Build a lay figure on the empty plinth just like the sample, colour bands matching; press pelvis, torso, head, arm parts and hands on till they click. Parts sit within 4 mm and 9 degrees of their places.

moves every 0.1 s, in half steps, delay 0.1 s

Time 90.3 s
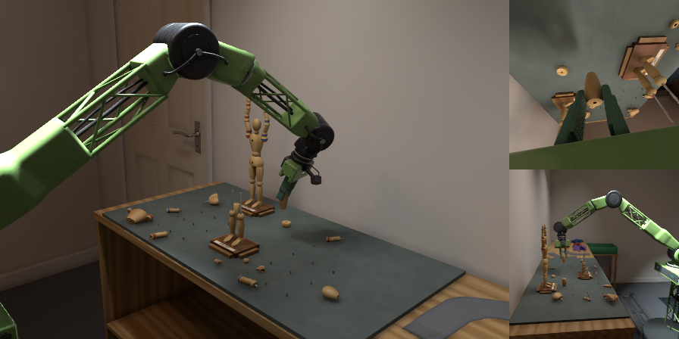C516 R517625604464591522445499417027e457508535

R410432443500498500500
R411434444
R416440448500500500500
R429456456499498498500
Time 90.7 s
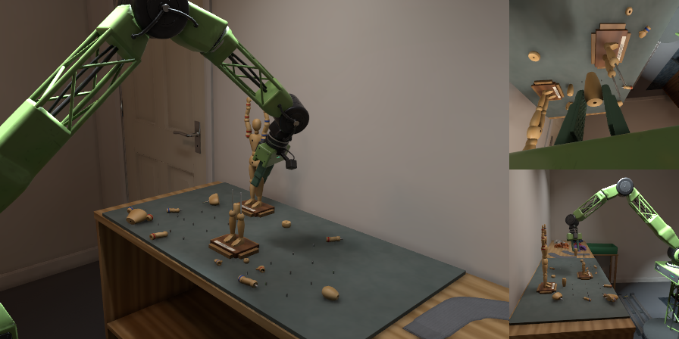C516 R498611592465591522445499416027e442487525

R445470465
R465486480500500500500
R483496490
R495502496
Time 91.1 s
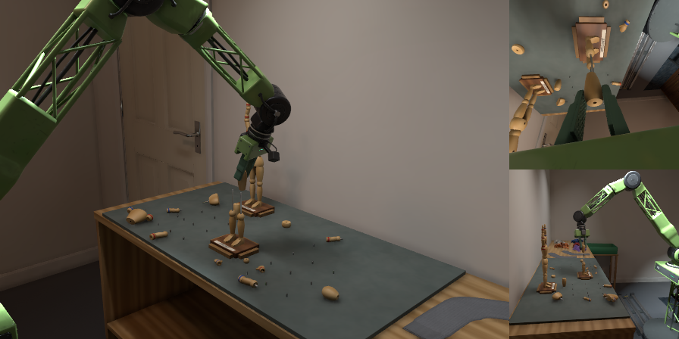C516 R490607586466591522445500416027e435480521

hold
hold
R500500500
R500504500
R498508501
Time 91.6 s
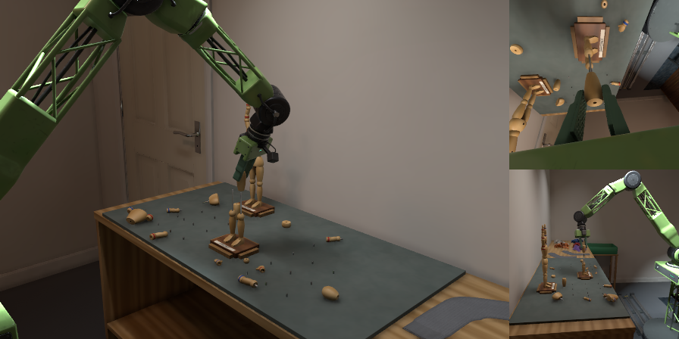C516 R490608586466591522445500416027e435480521

R500510500
R499510498
R499510498
R500510500
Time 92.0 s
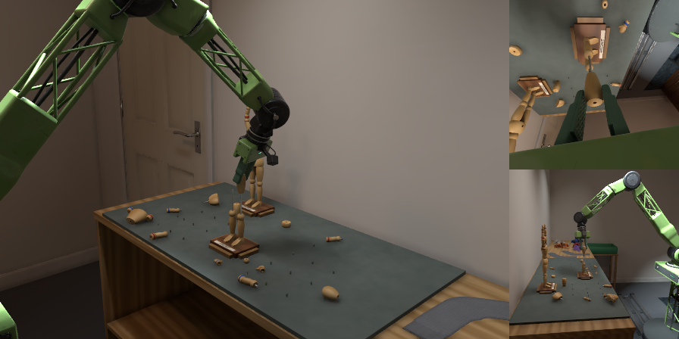C516 R490610586466591522445500416027e436481521

hold
R500502500
hold
hold
R500512500
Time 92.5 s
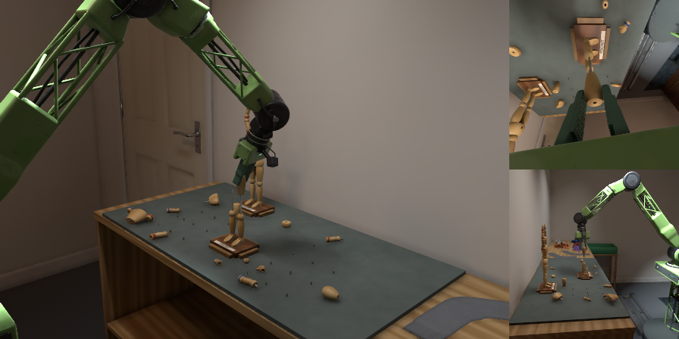C516 R490611586466591522445500416027e436481522

R500526500
R500544500
R500556500
R500554500
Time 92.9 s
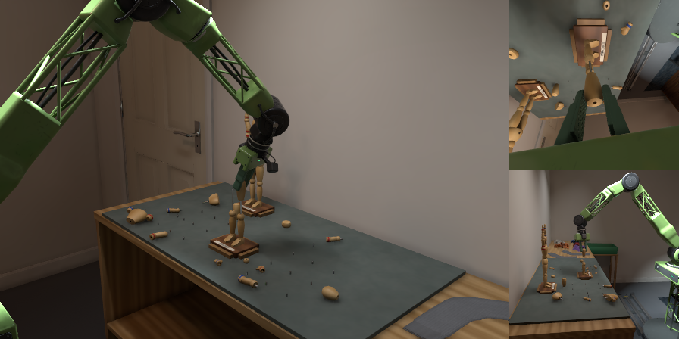C516 R489618586466591522445500416027e440485524

R500544500
R500526500
R500514500
hold
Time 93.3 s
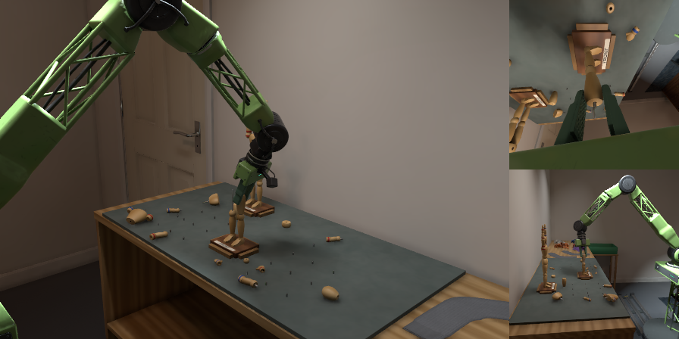C516 R490626586466591522445500416027e442488526

R500502500
hold
hold
R500502500500498500510
R500502500500498500506
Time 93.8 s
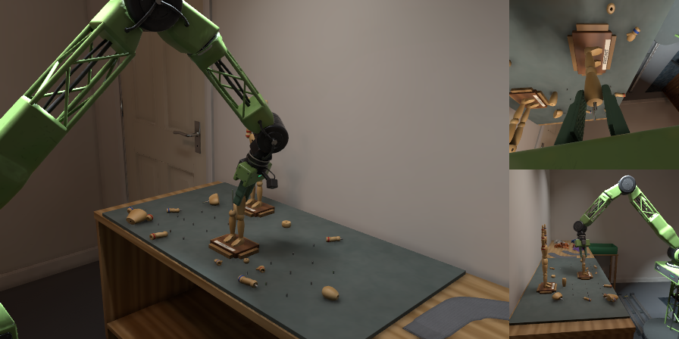C516 R490626586466591522446500416028e442488526

R500502500500500500500
hold
R500498500
R502494499
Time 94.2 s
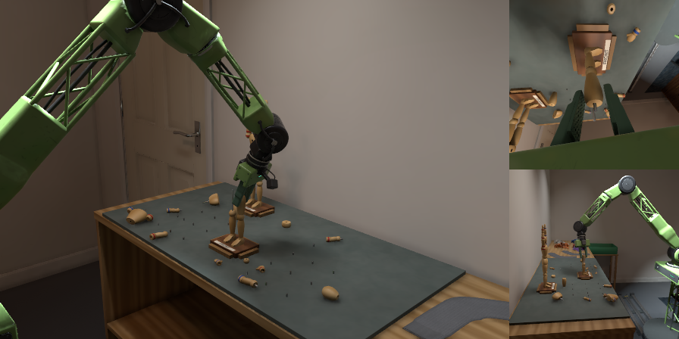C516 R490626586466591522446500416033e442488526

R505484497
R509470499
R511456505501500497500
R508450526502500496500
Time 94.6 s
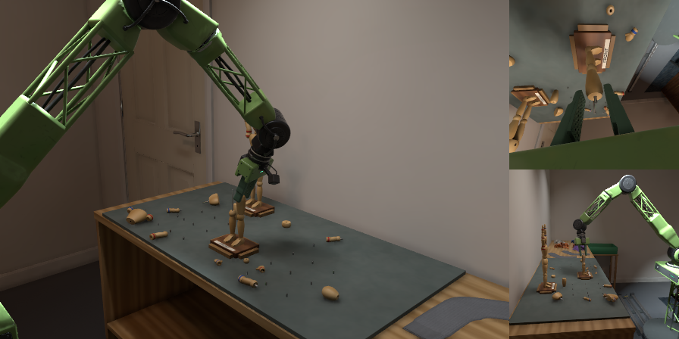C516 R491620586466592522446500416033e440486524

R503450551504500495500
R497470584504500495500
R491488608504498495513
R486514621
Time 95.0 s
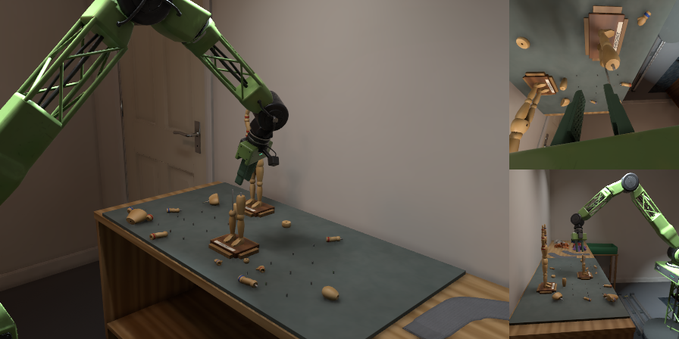C516 R491613603470592524447505416033e436486531

R485534624502498499500
R486550621
R485562617501500502500
R484574605499502503500
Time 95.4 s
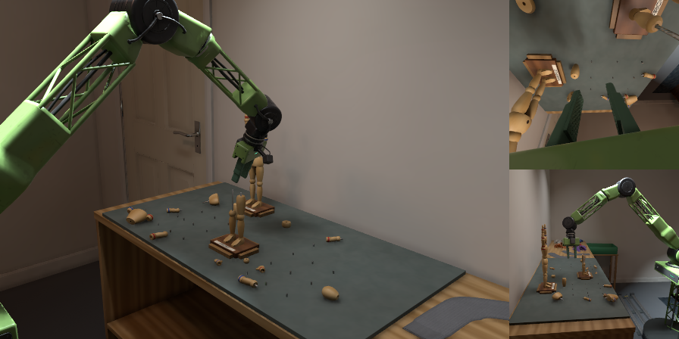C516 R487622629469592524447504415046e438499548

R487584591498502504500
R490582567498504504500
R493574546498504504500
R496552522
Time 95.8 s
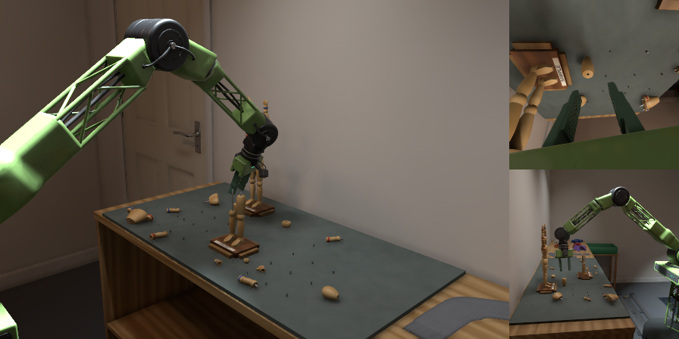C516 R485639644467592522446501416046e441514562

R500534510499502503500
hold
R500504500
hold
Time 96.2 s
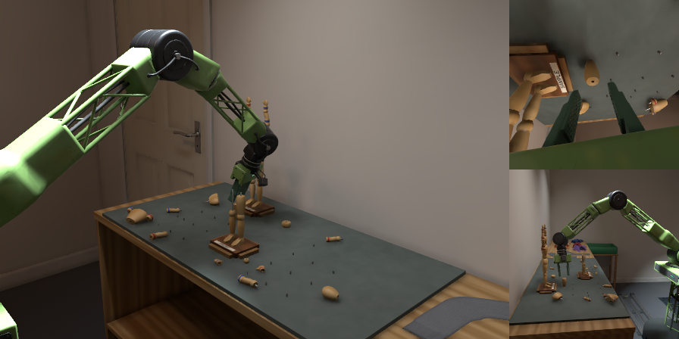C516 R485644645466591522445500417046e442517564

hold
R500514500
R500528500500500500489
R500544500
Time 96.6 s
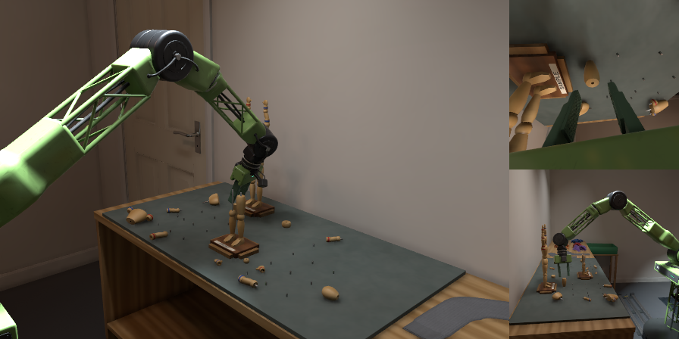C516 R485647645466591522445500417046e443519564

R497548499
R498536501
R500518500
R500506500
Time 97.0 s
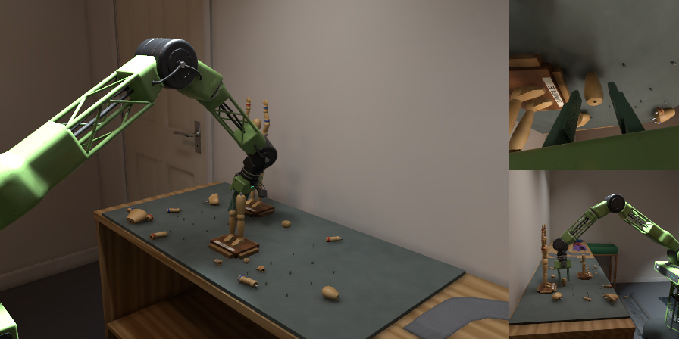C516 R484654646466591522445500417045e445523566

hold
R500500500500500500464
hold
hold
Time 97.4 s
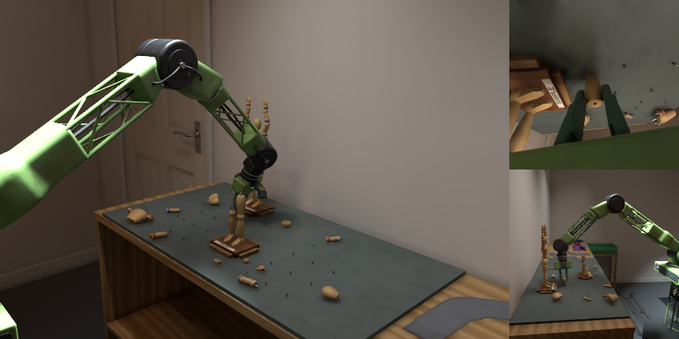C516 R484654645466591522445500417026e445523566

hold
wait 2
R500494500
R501482497
R500464486
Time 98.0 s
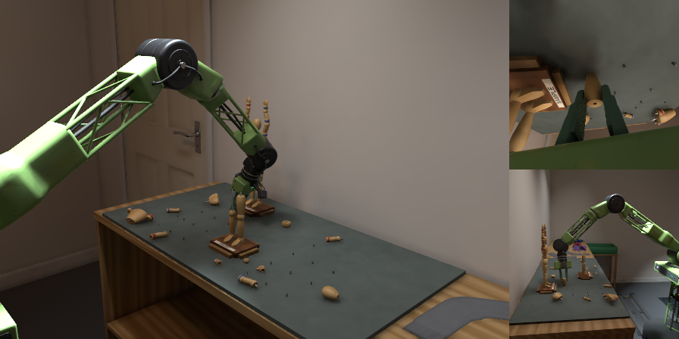C516 R484653645466591522445500417025e444522566

R500448468500498500500
R500430447
R499420428
R499414413498498501500
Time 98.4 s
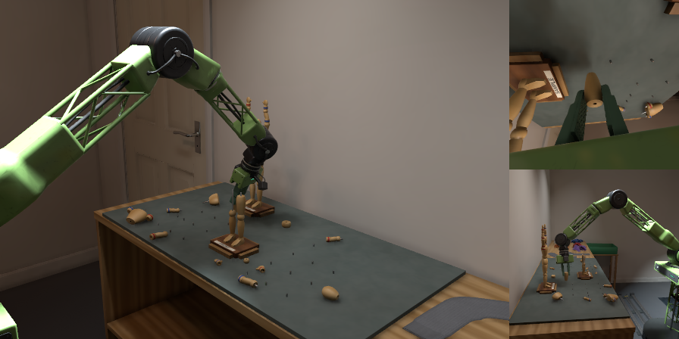C516 R485641637466591522445500416025e442509557

R496416406
R497418400
R497416400
R499420402
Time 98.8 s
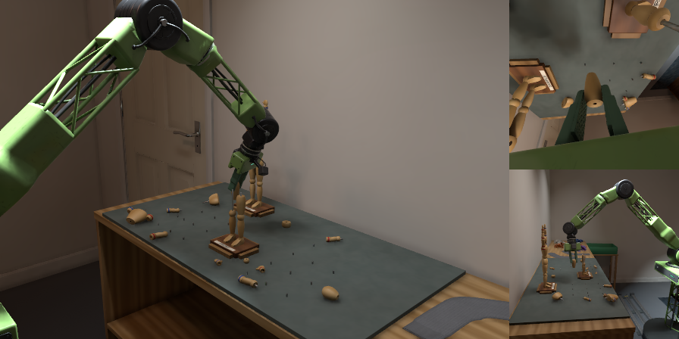C516 R484623616466591522446500416025e437492540

R498428405500500500500
R497444417
R498462436
R499482462
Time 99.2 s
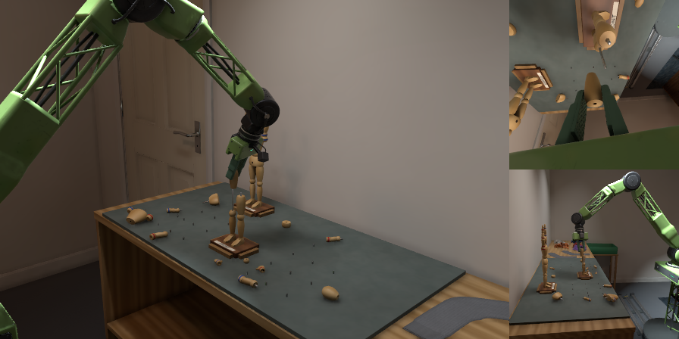C516 R483609597466591523446501416025e432480526

R500494478
hold
hold
hold
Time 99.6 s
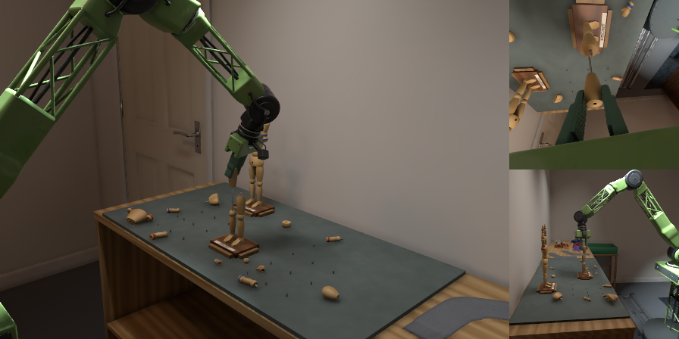C516 R483607593466591522446500416025e431479525

hold
R498504501
R498510501
R500512500
R500510500
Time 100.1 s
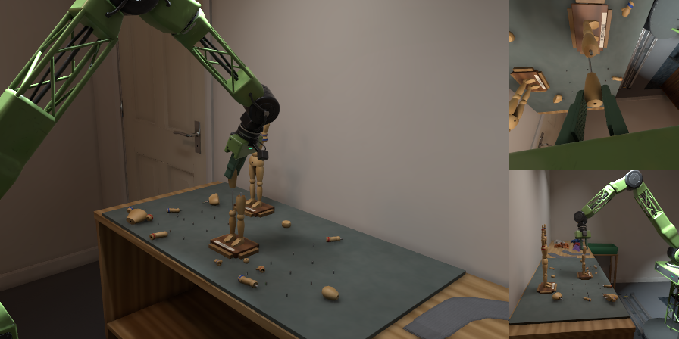C516 R483609593466591522446500416025e432480525

R500510500
R500510500
R500508500
hold
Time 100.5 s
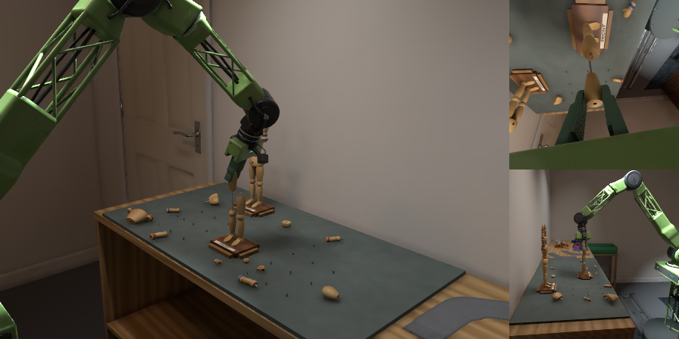C516 R483611593466591522446500416025e433481526

hold
hold
R500510500
R500524500
R500544500
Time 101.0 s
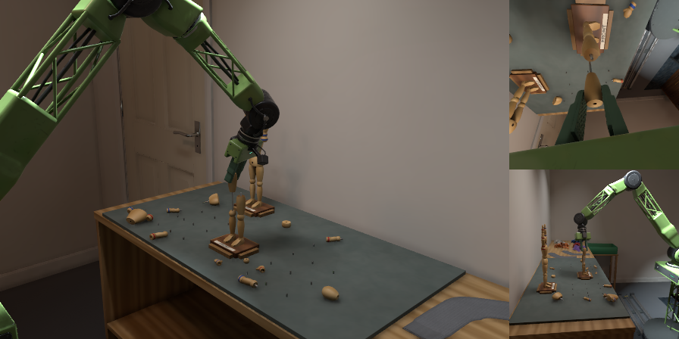C516 R483613593466591522446500416025e434482527

R500556500
R500554500
R500544500
R500528500
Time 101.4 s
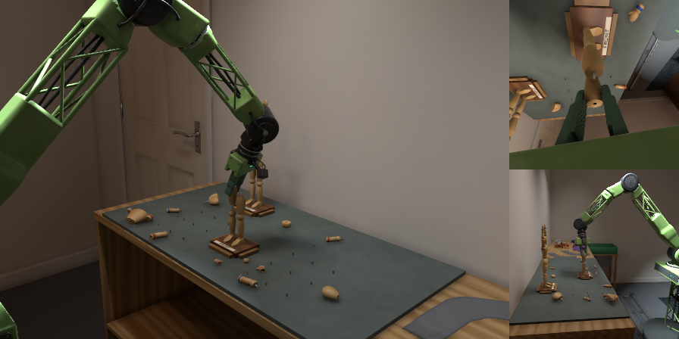C516 R483624593465591522446500416025e438487530

R500514500
hold
hold
R500500500500500500510
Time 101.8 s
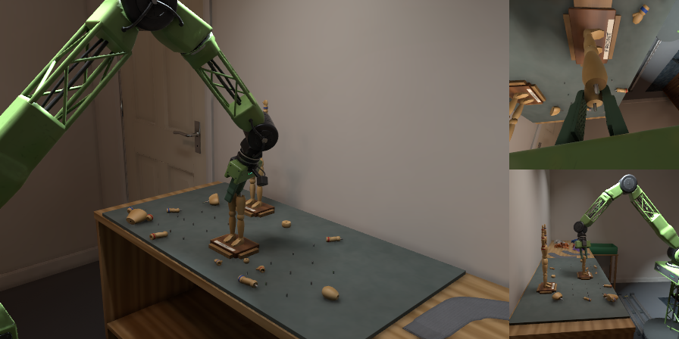C516 R483626593466591522446500416025e439487530

R500500500500500500508
hold
hold
hold
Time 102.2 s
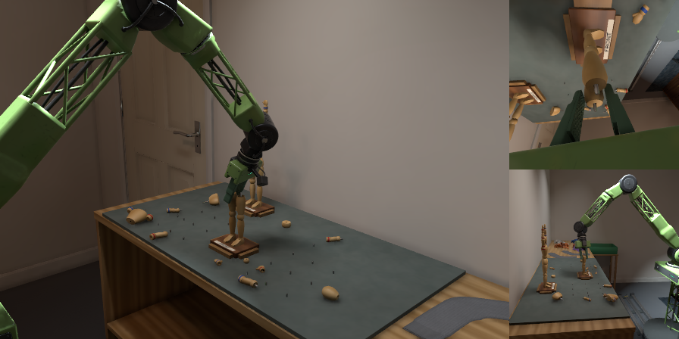C516 R483626593466591522446500416033e439487530

R502496499
R505490497
R508480494
R509474496500500500540
R508472494500500500540
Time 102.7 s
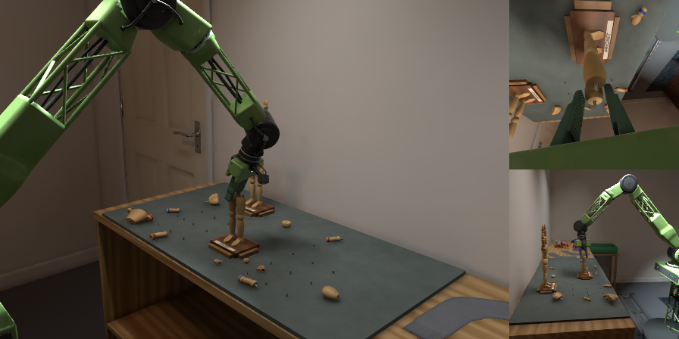C516 R484623593466591522446500416033e438486529

R508476494500500500540
R507484496500500500540
R503492498500500500529
hold
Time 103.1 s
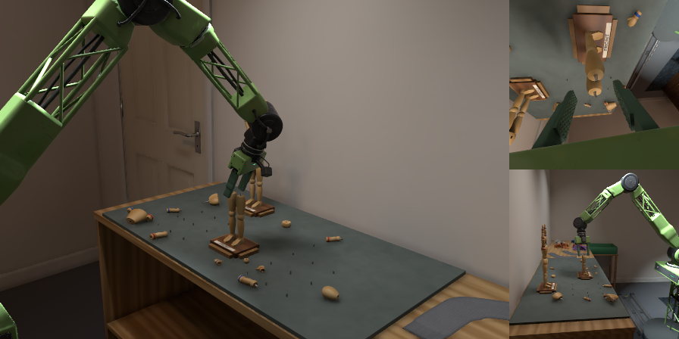C516 R486619592466591522446500416077e437484527

hold
hold
B500501500
B500508500
R500500500 B500521500
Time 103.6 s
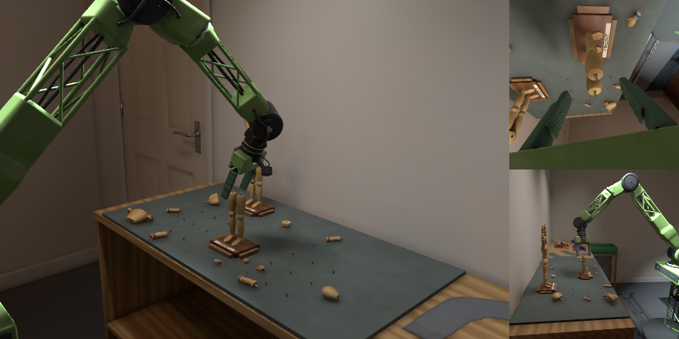C516 R486619592466591522446500416085e436484528

B500535500
B500546500
B499553500
B499555500
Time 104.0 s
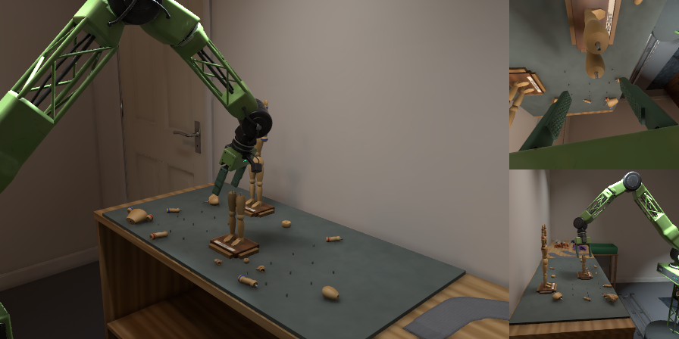C516 R475619604466591522446500416085e424484541

B500552501
B500544501
B500532500
B500518500
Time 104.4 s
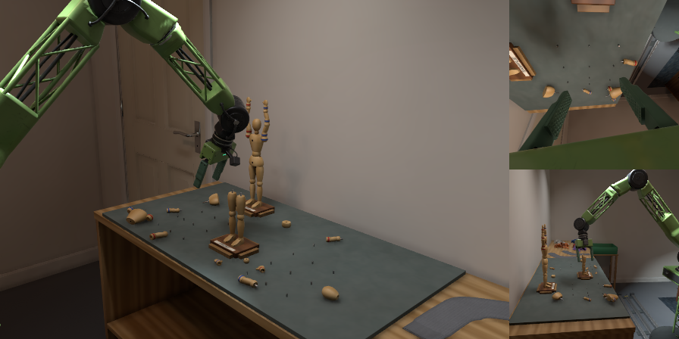C516 R460619620466591522446500416085e411484556

hold
hold
hold
hold
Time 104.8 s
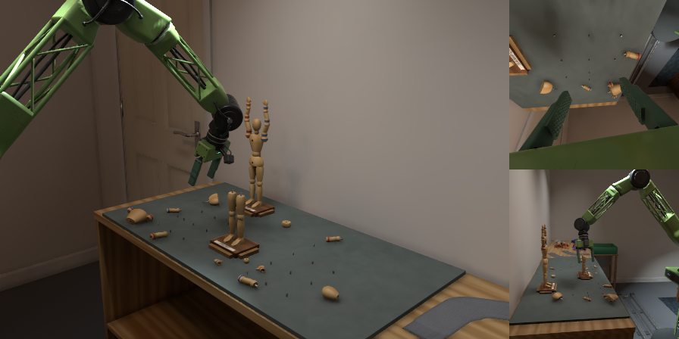C516 R459619622466591522446500416085e410484557

hold
hold
R502504506495498496500
R502508513489494491500
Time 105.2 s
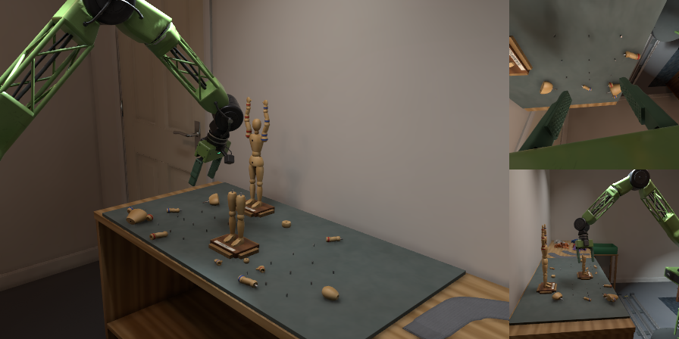C516 R459619622467592521446500416085e410485558

R502516525481490479500
R506520534474486469500
R510524547470484463500
R517526554471482457500
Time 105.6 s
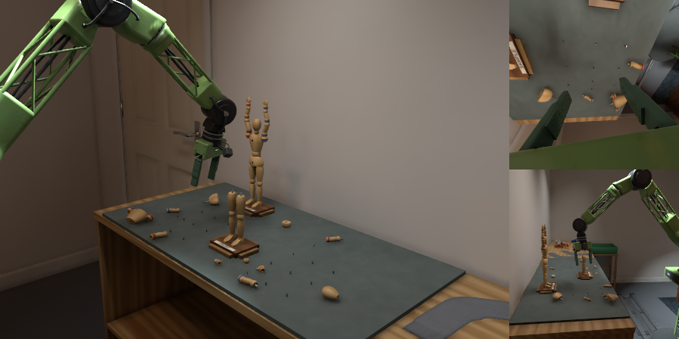C516 R460623629484599502454494411085e404487569

R519524560475482452500
R518522563479482451500
R519522567483480451500
R520522569487478453500
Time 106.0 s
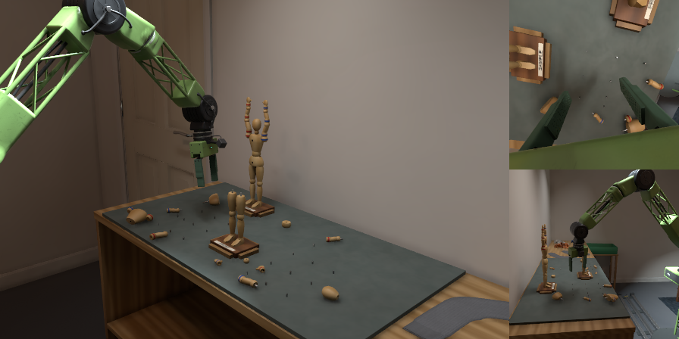C516 R464628642519597486465494407085e395492584

R517520571494478456500
R516522574498476458500
R513520576502474460500
R510522578508474466500
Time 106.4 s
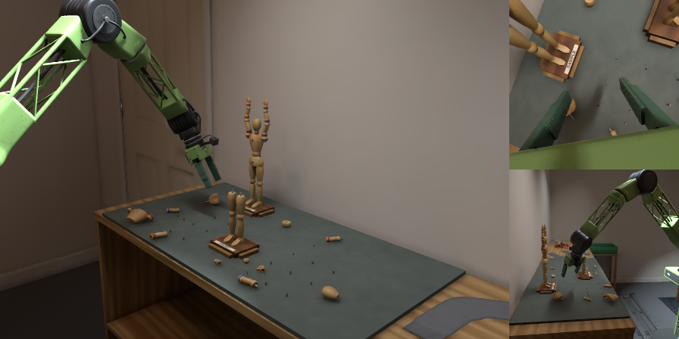C516 R468633658550586490480500402085e389498596

R510524578510472469500
R507526578511472473500
R503530575513472479500
R498530564513474487500
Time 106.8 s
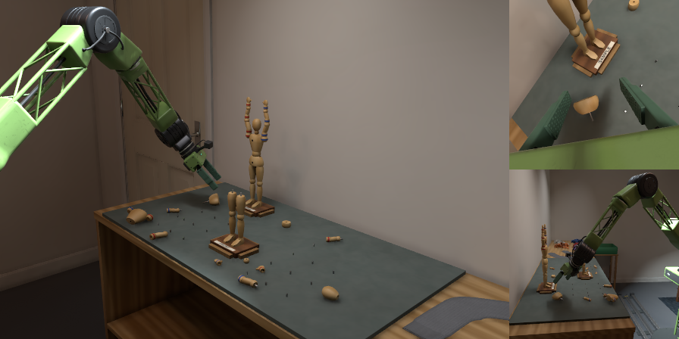C516 R469638675565575508501509400085e387505604

R497528548510478490500
R499522530505486494500
R500516514503494498500
R499506506
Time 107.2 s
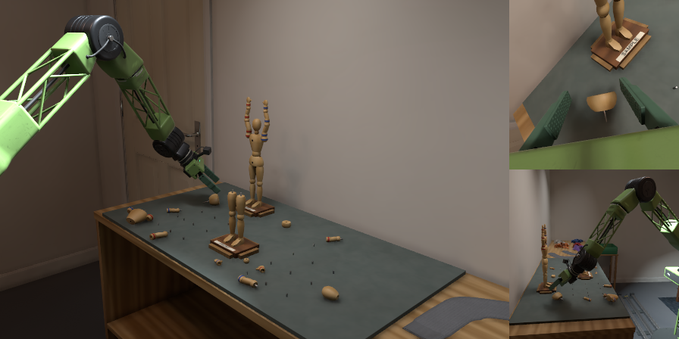C516 R469643682567572518512514402085e388509607

hold
hold
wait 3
R502500499
hold
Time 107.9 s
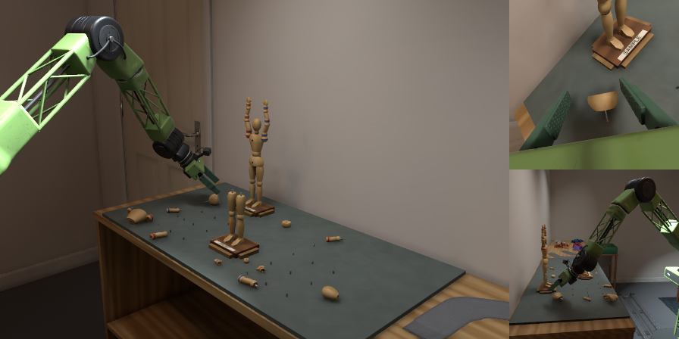C516 R469643682567571519512514402085e388509607

hold
hold
R500510500
R500522500
R500540500
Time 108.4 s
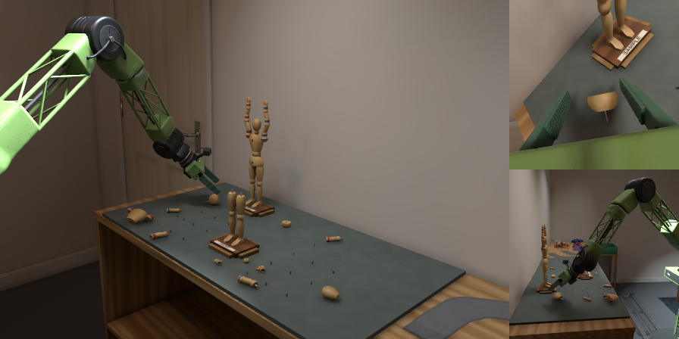C516 R469645682567571519512514402085e388510608

R500548500499502498489
R500548500
R500542500500502500500
R500526500
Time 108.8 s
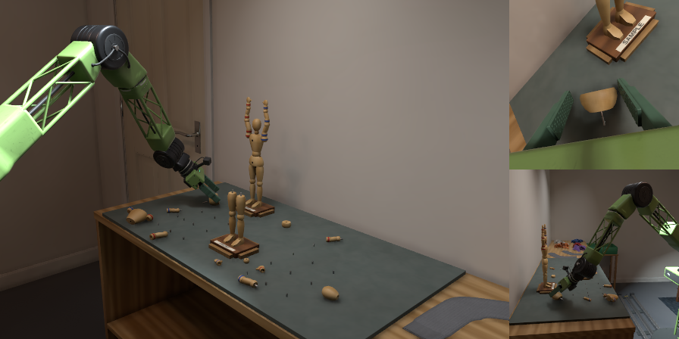C516 R469655682568571517511513402074e390517612

R500512500
hold
hold
R500502500500500500460
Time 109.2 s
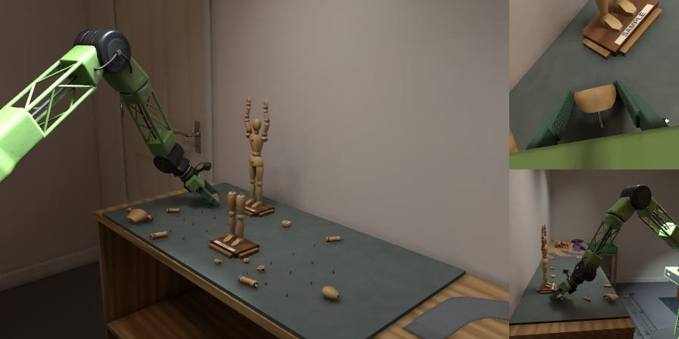C516 R469657682568571517511514402074e391518613

R500500500500500500460
R500500500500500500460
R500500500500500500490
R500500500500500500490
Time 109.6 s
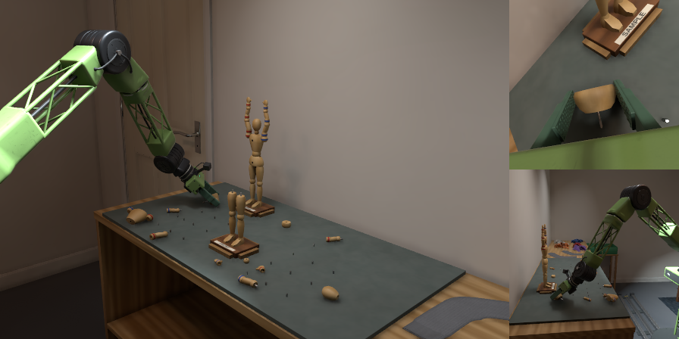C516 R469657682568571517511514402065e391518613

R500492500500500500490
R500484500
R500480500
R500478500
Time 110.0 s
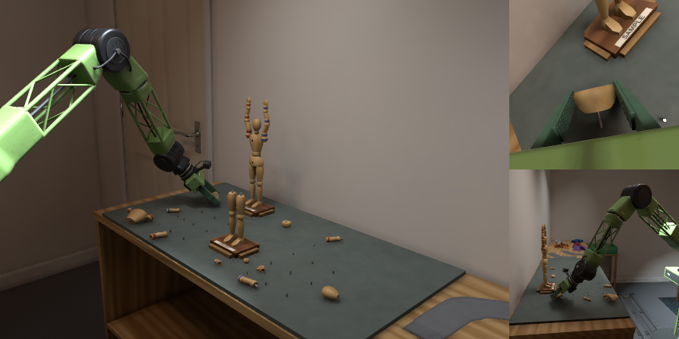C516 R469655682568571517511514402065e390517612

R500480500
R500486500
hold
hold
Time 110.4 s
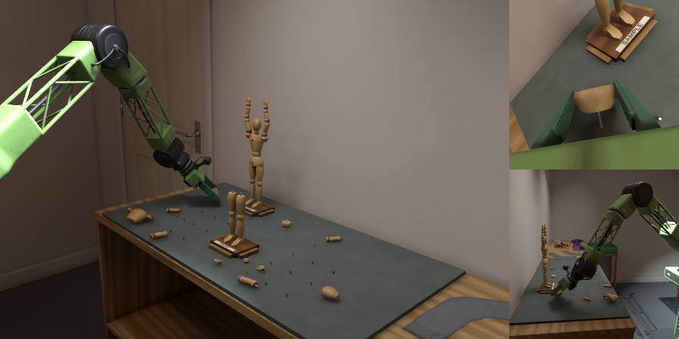C516 R469652682568571517511514402065e390515611

hold
R500498500
R500492500e498494501
R500484500e498484501
R500476500e499476503
R500470500e499470503
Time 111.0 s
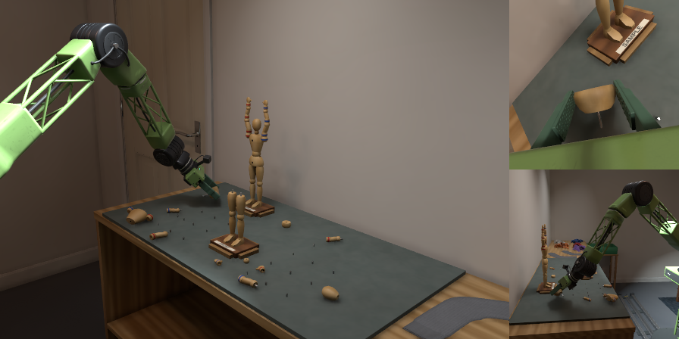C516 R469649682568571517511514402065e389511611

R500462500e498462501
R500454500e497456499
R499448498e498452497
R499452498e496454498
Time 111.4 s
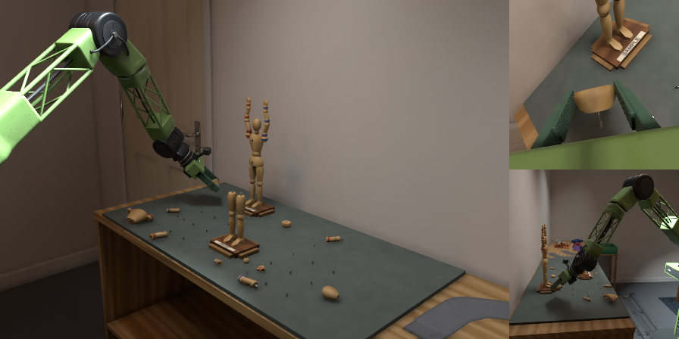C516 R469640682568571517511514402065e389502610

R500458500e498460501
R501458502e498460501
R500460500e499460503
R499456498e498458501
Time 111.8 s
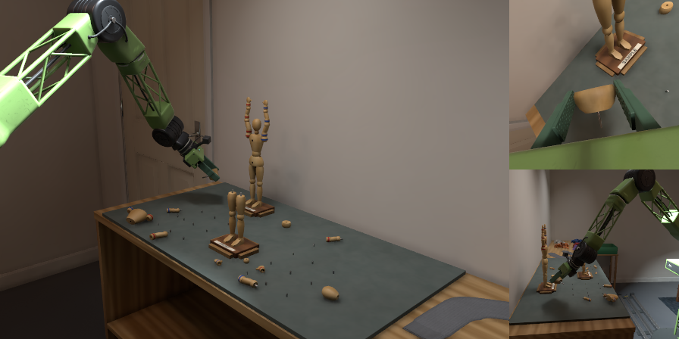C516 R469630682568571517511514402065e389493610

R500460500e498460501
R500462500e499462503
R500460500e499460503
R500456500e500456500
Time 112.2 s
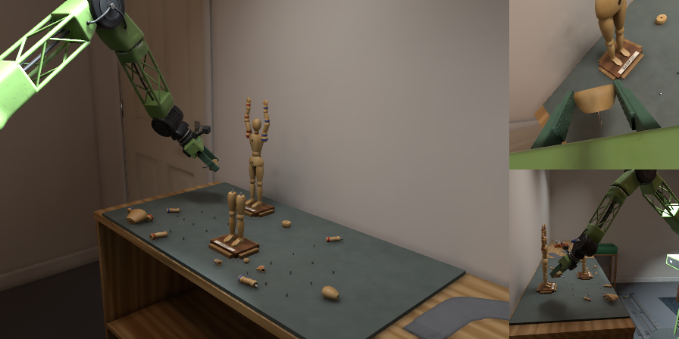C516 R469622682568571517511514402065e389484610

R500456500e500458500
R500460500e501460502
R500460500e499460503
R500454500e498456501
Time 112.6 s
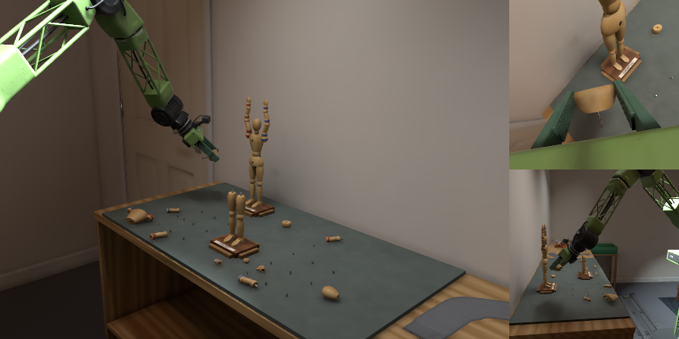C516 R469612682568571517511514402065e389475610

R500456500e500458500
R500458500e500458500
R500460500e501460502
R500458500e498458501
